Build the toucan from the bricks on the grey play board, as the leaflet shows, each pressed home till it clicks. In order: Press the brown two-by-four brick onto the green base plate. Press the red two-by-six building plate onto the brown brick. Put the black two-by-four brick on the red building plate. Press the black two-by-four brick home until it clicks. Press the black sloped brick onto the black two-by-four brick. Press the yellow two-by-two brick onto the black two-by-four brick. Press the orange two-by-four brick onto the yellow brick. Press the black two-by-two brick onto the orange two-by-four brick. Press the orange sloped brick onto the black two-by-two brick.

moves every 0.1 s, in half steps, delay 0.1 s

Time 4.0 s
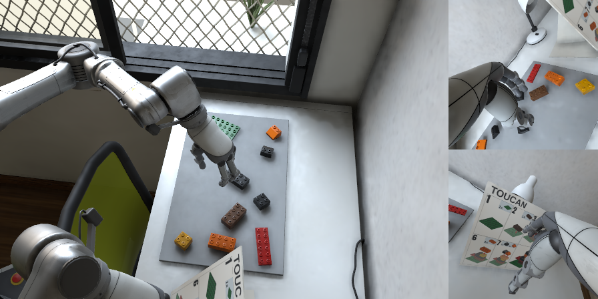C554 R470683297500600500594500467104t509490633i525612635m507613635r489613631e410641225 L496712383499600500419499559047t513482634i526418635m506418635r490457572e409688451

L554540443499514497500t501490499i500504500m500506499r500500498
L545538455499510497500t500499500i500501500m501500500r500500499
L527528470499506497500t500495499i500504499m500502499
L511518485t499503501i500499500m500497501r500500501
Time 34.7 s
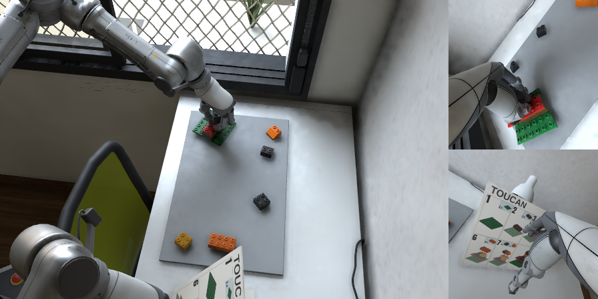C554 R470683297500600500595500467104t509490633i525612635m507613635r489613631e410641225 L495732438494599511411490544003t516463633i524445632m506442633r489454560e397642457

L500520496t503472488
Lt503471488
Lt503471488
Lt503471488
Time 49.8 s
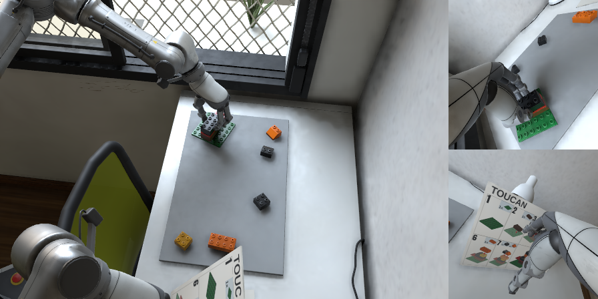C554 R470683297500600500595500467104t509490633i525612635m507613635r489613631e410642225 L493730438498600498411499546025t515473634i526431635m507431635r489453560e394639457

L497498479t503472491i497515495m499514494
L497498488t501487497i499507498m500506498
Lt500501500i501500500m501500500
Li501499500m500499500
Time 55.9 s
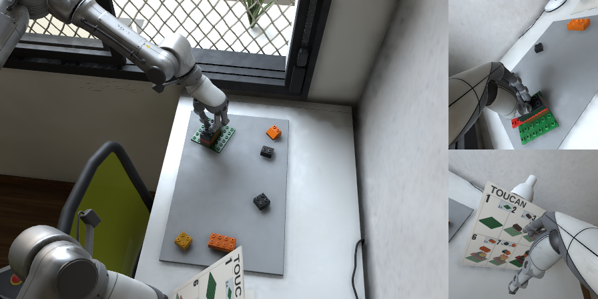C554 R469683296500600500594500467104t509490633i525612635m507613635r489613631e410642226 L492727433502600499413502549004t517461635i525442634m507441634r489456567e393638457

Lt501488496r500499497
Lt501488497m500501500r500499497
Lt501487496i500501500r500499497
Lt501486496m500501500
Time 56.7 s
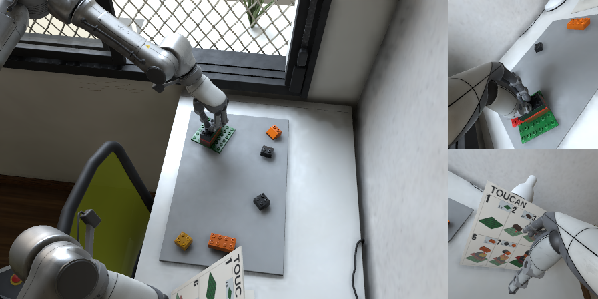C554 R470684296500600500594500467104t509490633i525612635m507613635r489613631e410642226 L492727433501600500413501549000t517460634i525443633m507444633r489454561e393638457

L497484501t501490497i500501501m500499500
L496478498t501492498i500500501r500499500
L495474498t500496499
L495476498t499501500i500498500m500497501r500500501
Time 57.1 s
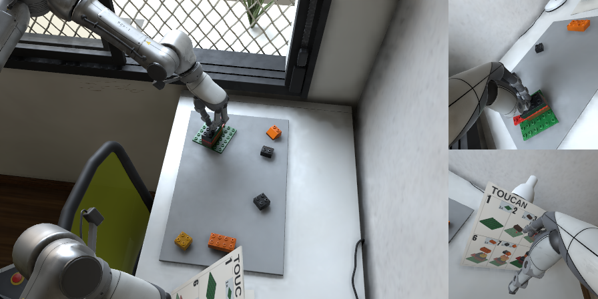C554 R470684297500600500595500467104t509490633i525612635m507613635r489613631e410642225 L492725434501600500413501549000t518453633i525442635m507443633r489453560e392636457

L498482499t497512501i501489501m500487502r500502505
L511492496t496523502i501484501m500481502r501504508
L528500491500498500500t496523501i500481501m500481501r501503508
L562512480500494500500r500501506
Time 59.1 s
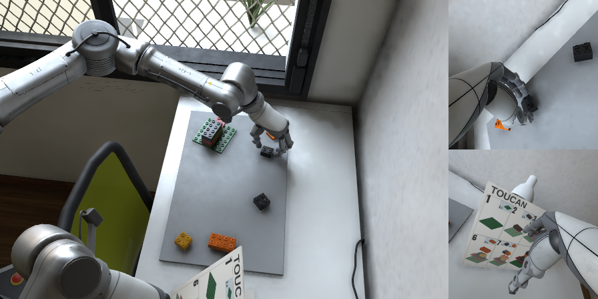C554 R470684297500600500594500467104t509490633i525612635m507613635r489613631e410641225 L533738422500600500407500537037t514476634i525424636m507423635r489457572e424666442

L496504498t501496500i500506499m500505500
Li500506499m500505500
L496498498500498500500t500501500i500501500m500505500
Lt500495499i500502499m500502499
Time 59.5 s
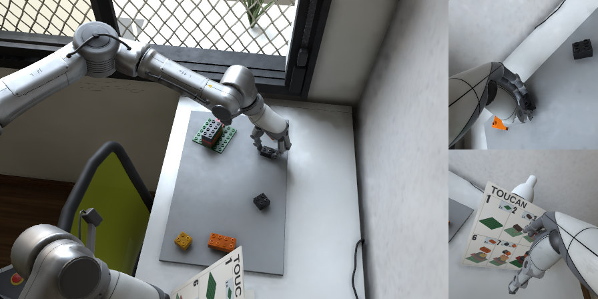C554 R470684296500600500594500467104t509490633i525612635m507613635r489613631e410641225 L533740422500600500407500537029t515474634i526429635m507428635r489457572e425668442

L494494499t502482496i499508498m500507497r500499497
L480480504501502498500t503470491i498514496m499511495r500500497
L461462513501504498500t503468489i498516495m499514494r500500497
L428438527500508500500t503468489i498517495m499516494r500500497
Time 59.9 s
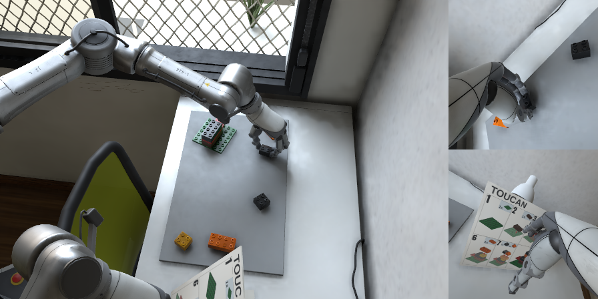C554 R470684297500600500595500467104t509490633i525612635m507613635r489613631e410641225 L531738422501600500407500537026t515471634i525429635m507429635r489456569e423666443

L397422537500510500500t503469489r500500497
L378424546500512500500t503469489r500500497
L375440546499514502500t503468488i497517494r500499497
L390468540498512504500t503468488r500499497
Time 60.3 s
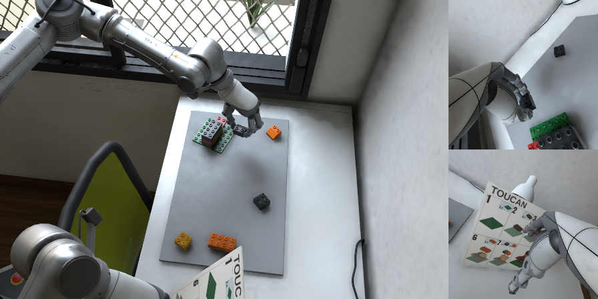C554 R470683297500600500595500467104t509490633i525612635m507613635r489613631e410641225 L510724431502600501410501543026t515472634i526430636m507429635r489456565e406650454

L409494531498510504500t503468488r500499497
L443510520t503468488r500499497
L471514511t503468488
Lt503468488r500499498
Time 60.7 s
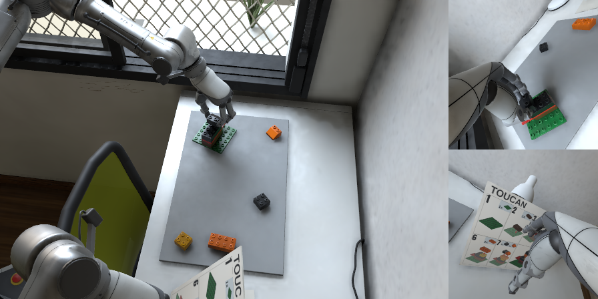C554 R470684296500600500594500467104t509490633i525612635m507613635r489613631e410641225 L495723437501600501412501548025t515471634i525430635m507429635r489455561e393637457

Lt503468488r500499499
Lt503468488
Lt503468488
Lt503468488
L501502498497500501500t503468488
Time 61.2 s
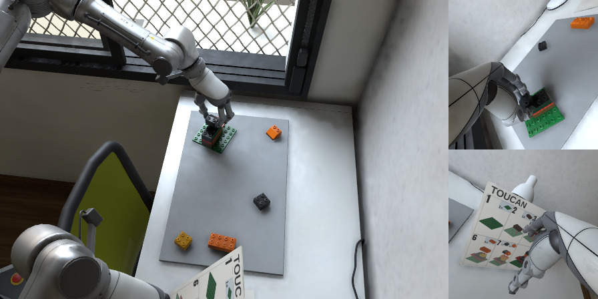C554 R470684296500600500595500467104t509490633i525612635m507613635r489613631e410641225 L494724437500600500413500548025t515471634i525430635m507429635r489454560e393637457

L503506497497498503500t502468488
L503508497t502468488
L499506497t502468488
L497502497t502468488
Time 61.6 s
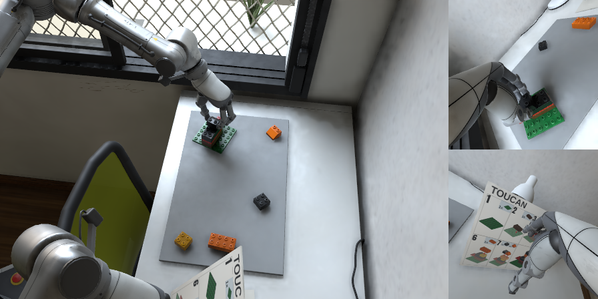C554 R470684297500600500594500467104t509490633i525612635m507613635r489613631e410641225 L495726437499600499412500548025t515471634i525430635m507429635r489454560e394639457

L495502496t502468488
L495508496t502468488
L496514498t502468488
L496520498t502468488
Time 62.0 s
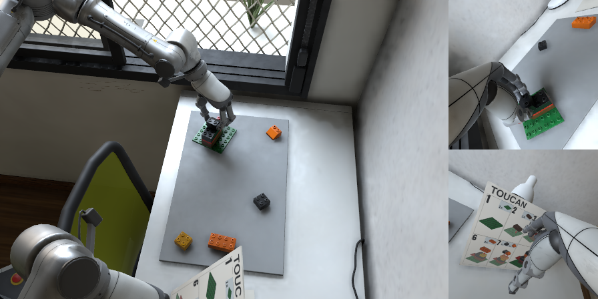C554 R470683296500600500594500467104t509490633i525612635m507613635r489613631e410641225 L495726436499600499412500548025t515472634i525430635m506430635r489454560e394639457

L496526500t502468488m500514494
L496526500t503468488
Lt503468489
Lt503468489m499514495
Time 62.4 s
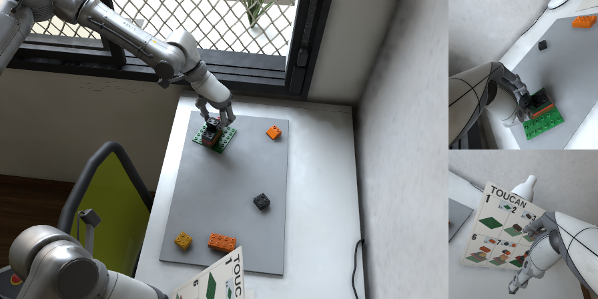C554 R470683296500600500594500467104t509490633i525612635m507613635r489613631e410642225 L495727436500600499412501548025t515472634i525431635m507430634r489454560e395639457

L496524500499500502500t503467489
Lt503467489
Lt503467488
L496520500t503467488
L496512500t503467488
L496504500t503467489
L496496500t503467489
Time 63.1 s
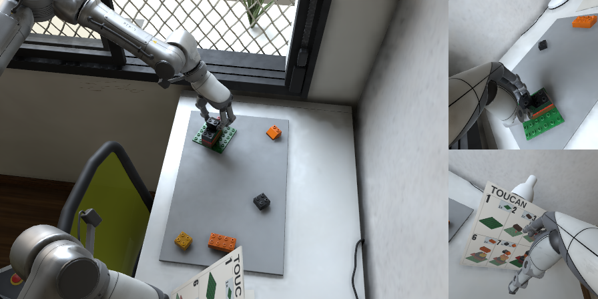C554 R470684296500600500594500467104t509490633i525612635m507613635r489613631e410642226 L495727436500600499412501547025t515472634i525431635m507430634r489454560e395640457

L496492500t503467489
L496492498t503467488
Lt503468488m499515494
Lt503468488
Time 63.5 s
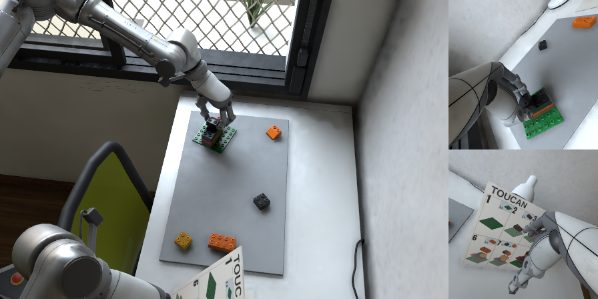C554 R470684297500600500595500467104t509490633i525612635m507613635r489613631e410641225 L495726436499600499412500547025t515472634i525431635m507430635r489454560e394639457

L496496498t503468488
Lt503468489
L498496499502498501500t503468489
L501498498503496499500t503468489
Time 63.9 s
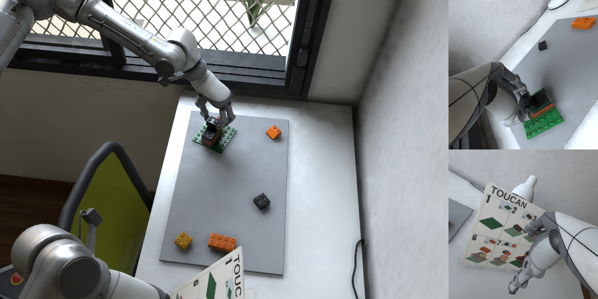C554 R470684297500600500595500467104t509490633i525612635m507613635r489613631e410641225 L495726436499600499412500547025t515472634i525431635m507430635r489454560e394638457

L500500496t503468488
L499504497t503468488
L499504502t503468489
L498504504t503468489
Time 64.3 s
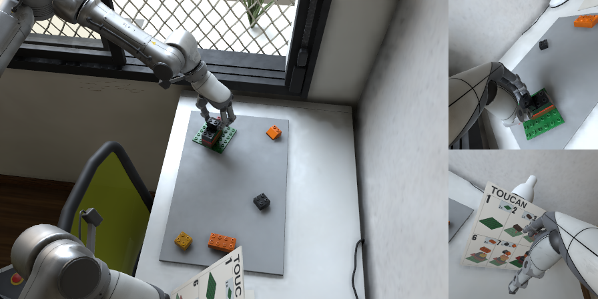C554 R470684296500600500594500467104t509490633i525612635m507613635r489613631e410641225 L495726436499600500411500546025t515472634i525431635m507430635r489454560e394639457

L497508501t503468489
L498514499t503468489
L498518499t503468488
L496522498t503468488
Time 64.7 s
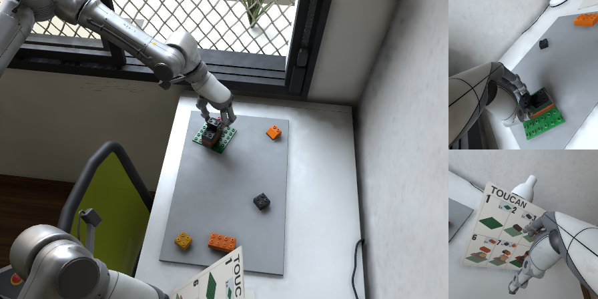C554 R470683296500600500594500467104t509490633i525612635m507613635r489613631e410641225 L495728436500600500411500546025t515472634i525431635m507430635r489454560e395639457

L496520498t503467488
Lt503467488
Lt503467489m499514495
Lt503467489
L496516500t502475492i499512496m500511496
L496510500t501491498i500504499m500504499
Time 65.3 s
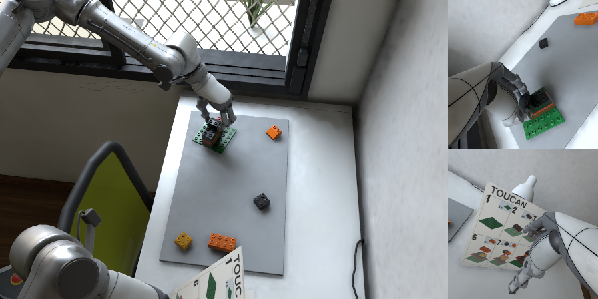C554 R470683296500600500594500467104t509490633i525612635m507613635r489613631e410642225 L495728436500600500411500546025t515472634i525431635m506430634r489454560e395640457

L496502500t500501500i500499500m501500500
L496498498m500499500
L496496498t500501500
L496494498i500499500m499500500
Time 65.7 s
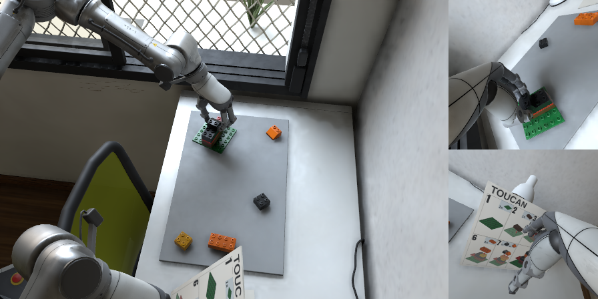C554 R470684297500600500594500467104t509490633i525612635m507613635r489613631e410642225 L495728436499600500411500546029t515474634i525429635m507429635r489454560e395640457

Lt500502500i500497500m499498500
Lt499505500i500492500m500493500r500501503
L499494497t499506500i500492500m500490500r500501506
L498476495t499503500m500493500r500501506
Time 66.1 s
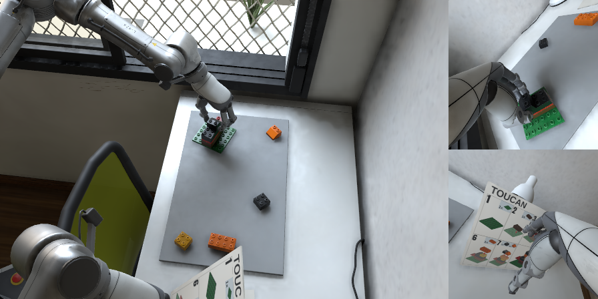C554 R470683297500600500595500467104t509490633i525612635m507613635r489613631e410641225 L495728436499600500411500546034t514477634i525426635m506426635r489454561e395639457

L495456487r500501506
L488448459501502498500r500501505
L481454430501504498500m500500501r500501504
L478472404500506500500
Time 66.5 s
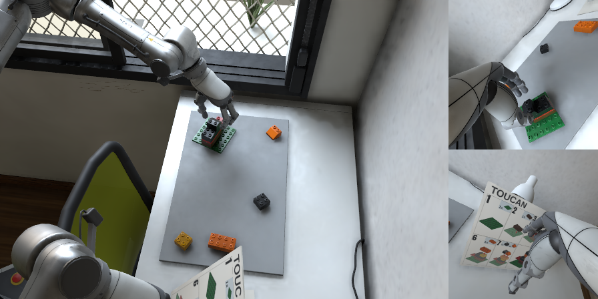C554 R470684297500600500594500467104t509490633i525612635m507613635r489613631e410641225 L495721433500600500411500546044t514480634i525420635m506419635r489456569e392636457

L475490385500508500500
L475498376500508500500
L472500377498506499500
L470498377498506499500r500500501
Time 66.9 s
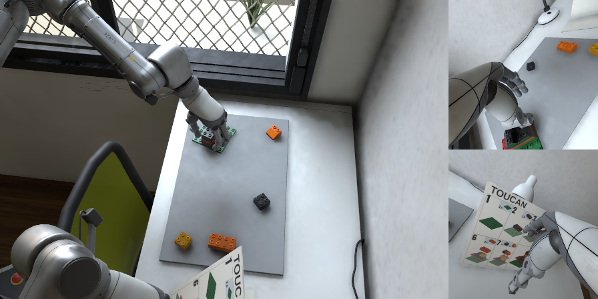C554 R470684296500600500594500467104t509490633i525612635m507613635r489613631e410641225 L490718411500600501414499551044t514480634i525420635m507419636r489456571e392636456

L470498377497508501500
L472498377497508501500e548546491
L472500377498508499500
L473506376498508499500
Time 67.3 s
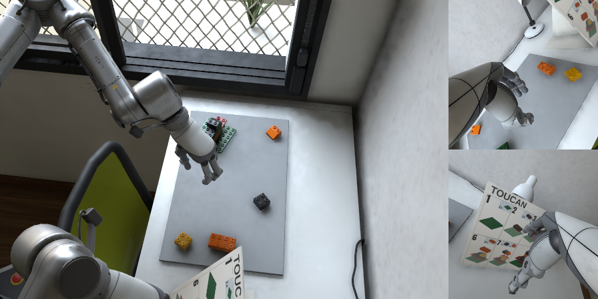C554 R470684297500600500594500467104t509490633i525612635m507613635r489613631e410641225 L484718386500600500416499555044t514480634i525420635m507419636r489456572e399643456

L473520380500506500500
L476544394500506500500
L480562414
L485560445498504499500
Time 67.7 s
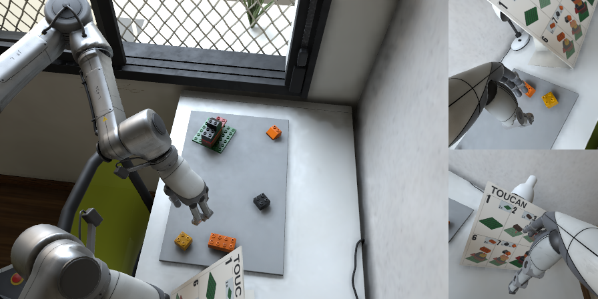C554 R470684296500600500594500467104t509490633i525612635m507613635r489613631e410641225 L479722361500600501419500558044t514480634i525420635m507419636r489456572e412657451

L492542474
L494522493
hold
hold
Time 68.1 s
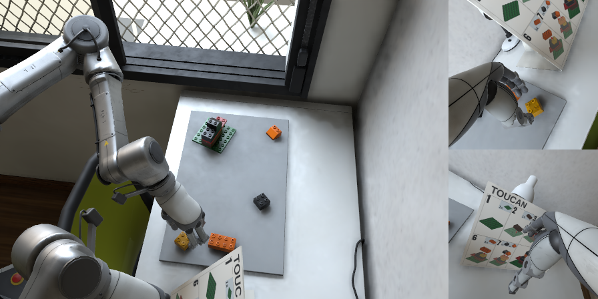C554 R470684297500600500595500467104t509490633i525612635m507613635r489613631e410641225 L478732354500600500420500560044t514480634i525420635m507419636r489456572e417668448

hold
L498514499
L496530498502500501500t500498500i500501500m500502500
L496534498t501495500i500504500m500505500
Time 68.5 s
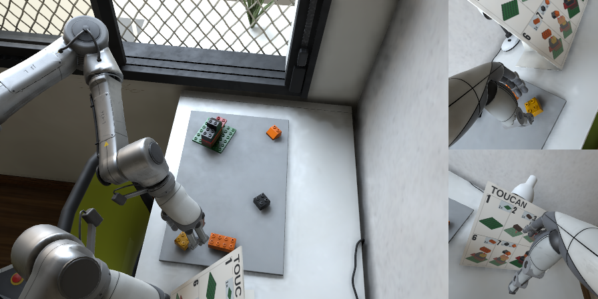C554 R470684296500600500594500467104t509490633i525612635m507613635r489613631e410641225 L478733354500600500420500560044t514480634i525420635m507419636r489456572e417669448

L496526498m500505500
L496514498t501496500i500504500m500506500
Lt501496500i500504500m500506500
Li500504500m500506499
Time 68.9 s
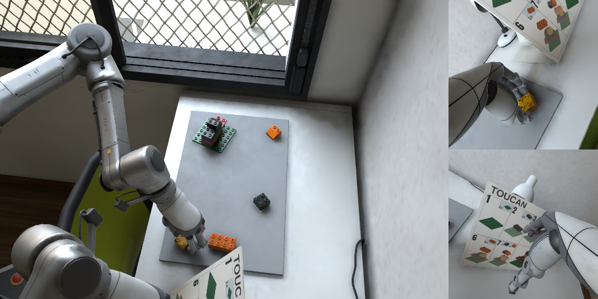C554 R470684297500600500594500467104t509490633i525612635m507613635r489613631e410641225 L477739354500600500420499560035t514475634i525424635m506425636r489456572e418673447

Lt501497500i500504500m500506499
Lt500501500i500504500m500501500
L499496502i500504500
L501490516500498500500t501493499i500502500m500503499r500500499
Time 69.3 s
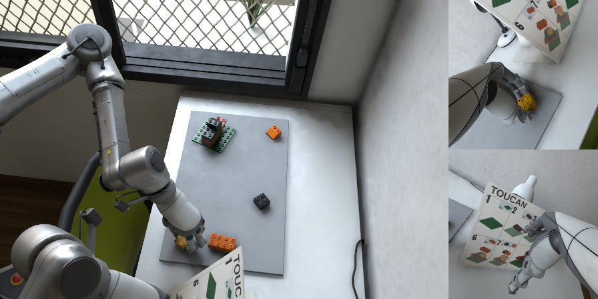C554 R470684296500600500594500467104t509490633i525612635m507613635r489613631e410641225 L477739354500600500420499560029t514474634i525428635m507429636r489456572e418673447

L505480537t502479495i499506498m500509496r500500497
L511468573500496500500t503468490i498512496m500514494
L514462603500494500500t503468488i498515495m499516493r500500497
L519458623500492500500t503468489i498516495m499517493r500500497
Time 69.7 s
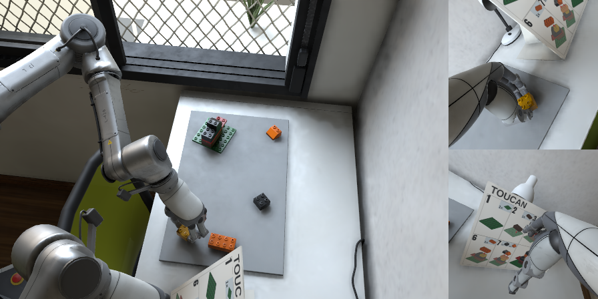C554 R470684296500600500595500467104t509490633i525612635m507613635r489613631e410641225 L479736362500600500419499559026t515472634i525429635m507429635r489456569e413666451

L520456630500492500500t503469489r500500497
L520456630500494500500t503469489r500500497
L521458628500494500500t503468488r500499497
L521468628501492498500t503468488r500499497
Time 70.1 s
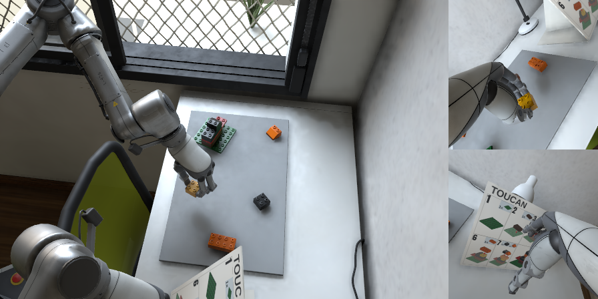C554 R470684297500600500595500467104t509490633i525612635m507613635r489613631e410642225 L484727388500600500416500555026t515471634i525429635m507430635r489456566e399646456

L520480630503492499500t503468488r500499497
L519492627502492501500t503469489r500499497
L518496616502494501500t503469489
L513498587502496501500t503469489r500499498
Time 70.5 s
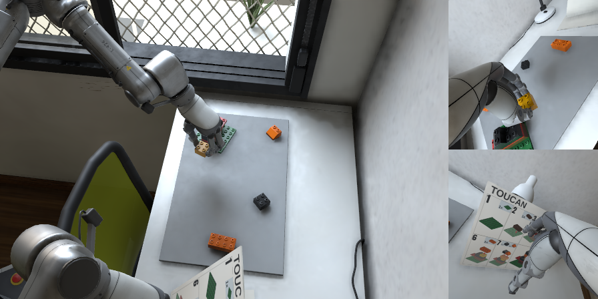C554 R470684296500600500594500467104t509490633i525612635m507613635r489613631e410642225 L489723415500600500413500550025t515471634i525429635m507430635r489455562e392636457

L507496556502496501500t503468488r500499499
L502496525t503468488
Lt503468489
Lt503469489
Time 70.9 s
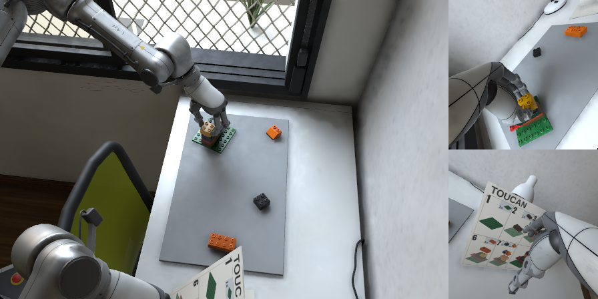C554 R470684297500600500595500467104t509490633i525612635m507613635r489613631e410642225 L491723429500600500412500548025t515471634i525429635m507430635r489453560e391635457

Lt503469489
L498500499t503468488
L498506504497502501500t503468488
L499510508497504503500t503468489
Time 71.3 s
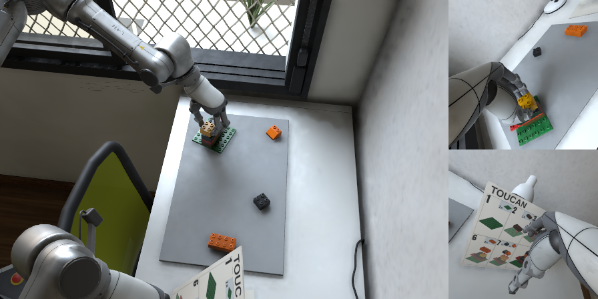C554 R470684296500600500594500467104t509490633i525612635m507613635r489613631e410642225 L491723429500600500412499548026t515471634i525429635m507430635r489453560e391635457

L499510506497504501500t503468489
L499506502t503468489
L499504502t503468489
L499504502t503468489
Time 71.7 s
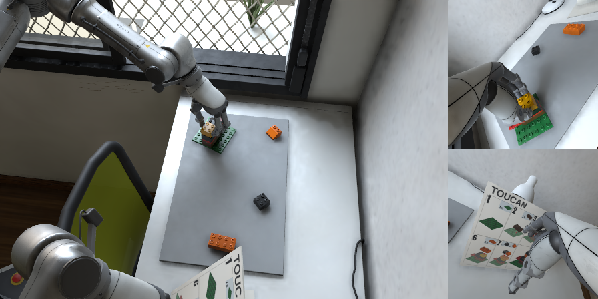C554 R470684297500600500595500467104t509490633i525612635m507613635r489613631e410642225 L491725430499600499413500550026t515471634i525429635m507430635r489453560e392636457

L499508502t503468489
L497514501t503468489
L497522501t503468489
L498526499t503468489
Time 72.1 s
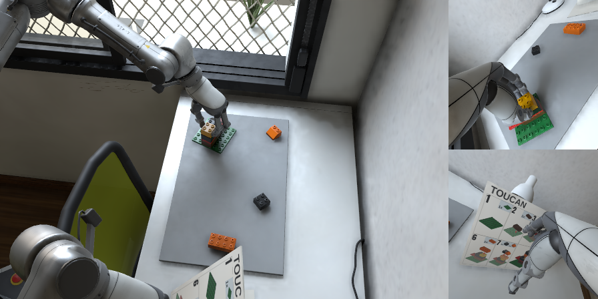C554 R470683296500600500594500467104t509490633i525612635m507613635r489613631e410642225 L491726430499600499413500550025t515471634i525429635m507430635r489453560e393637457

L497522501t503468488i498515495
Lt503468488m499516494
L497520501t503468488
Lt503468488
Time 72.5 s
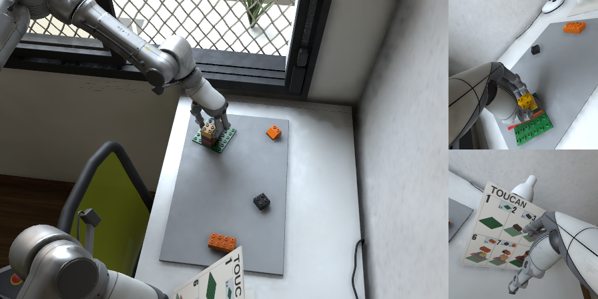C554 R470683296500600500594500467104t509490633i525612635m507613635r489613631e410642225 L492727430500600499413500549025t515472634i525430635m507430635r489453560e393638457

Lt502475493i499511497m499512496
L497512501t501491498i500504499m500504499
L497504501t500500501i500499500m500499500
L496500500t500501500
L496496500i499499500m500499500
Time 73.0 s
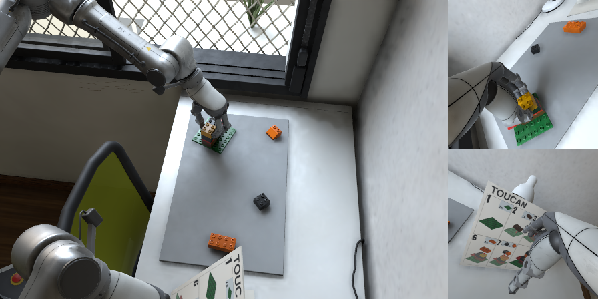C554 R470684297500600500594500467104t509490633i525612635m507613635r489613631e410642225 L492728430499600499413500550029t514474634i526429635m507429635r489453560e393638457

Lt500500499i500499500m500499500
Lt500502499i500497500m500497500
Lt499505500i500493500m500492500r500501503
L496496498t499505500i500492500m500492500r500501505
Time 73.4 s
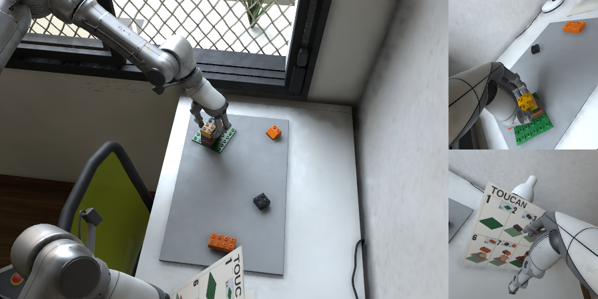C554 R470683297500600500595500467104t509490633i525612635m507613635r489613631e410641225 L491727430499600499413500550033t514476633i526427635m507427635r489453560e393637457

L496490498501500498500r500501506
L497482497503500497500t500501500r500501506
L498470495503502497500r500501505
L500462485501506498500r500502505
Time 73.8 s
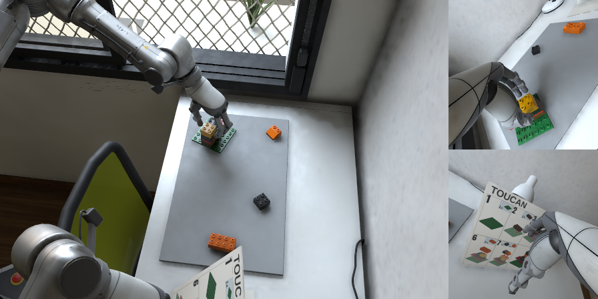C554 R470684297500600500594500467104t509490633i525612635m507613635r489613631e410642225 L491725430500600500413500550044t514480634i526420635m507420635r489455567e392636457

L505462456500520500500r500501503
L509466423500536500500
L515476390500552500500
L517488371500562500500e569562488
